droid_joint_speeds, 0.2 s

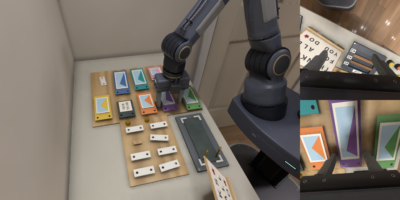R joints 13 16 -4 115 -25 46 -69, 376 -332 20, 0 0 -100, -93 36 0, 68. L joints -15 19 0 86 -20 81 19, 460 183 196, 0 0 -100, 0 100 0, 110. Torso joints 415. Base. Camera 747 60 551, -42 -58 -70, -83 56 3

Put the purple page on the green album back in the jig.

[-0.01, 0.00, 0.00, 0.00, 0.00, 0.01, 0.01, 0.51, 0.00, 0.00, 0.00, 0.00, 0.00, 0.00, 0.00, 0.00, 0.000, 0.000, 0.000, 0.00]
